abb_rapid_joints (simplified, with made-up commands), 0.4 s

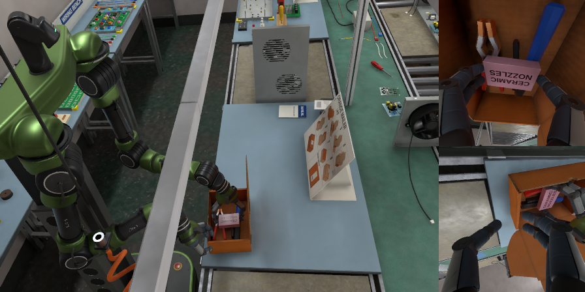R joints -19 -20 129 -33 -92 -67, 422 -159 141, 47 23 -85, -6 97 23, 35, tips 0 -26 146, 12 25 147, -12 26 147. L joints -25 -1 97 -6 -56 -148, 491 2 50, -2 -26 -96, 100 0 -2, 88, tips 0 51 145, 12 -54 147, -12 -54 147. Torso joints 713. Base. Camera 595 -920 1342, -8 72 -69, 99 0 -11
T_ROB_R: MoveAbsJ [-18.7,-19.9,128.6,-33.4,-92.2,-67.3], v10, fine, tool0;
T_ROB_R: g_MoveTo 34.5;
T_ROB_R: Set_thumb [0.0,-26.2,145.6];
T_ROB_R: Set_index [11.5,25.2,146.5];
T_ROB_R: Set_middle [-11.5,25.7,146.7];
T_ROB_L: MoveAbsJ [-25.0,-0.6,97.4,-5.6,-55.7,-148.0], v10, fine, tool0;
T_ROB_L: g_MoveTo 87.8;
T_ROB_L: Set_thumb [0.0,50.8,145.3];
T_ROB_L: Set_index [11.5,-54.1,146.7];
T_ROB_L: Set_middle [-11.5,-54.2,146.6];
Set_torso [712.9];
Set_base [0.0,0.0,0.0];

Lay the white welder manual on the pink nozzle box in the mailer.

T_ROB_R: g_MoveTo 34.8;
T_ROB_R: Set_thumb [0.0,-26.5,145.6];
T_ROB_R: Set_index [11.5,25.3,146.5];
T_ROB_R: Set_middle [-11.5,25.8,146.6];
T_ROB_L: MoveAbsJ [-24.9,-0.5,99.1,-5.5,-57.4,-148.3], v20, fine, tool0;
T_ROB_L: g_MoveTo 89.7;
T_ROB_L: Set_thumb [0.0,54.1,145.3];
T_ROB_L: Set_index [11.5,-52.5,146.7];
T_ROB_L: Set_middle [-11.5,-52.7,146.6];
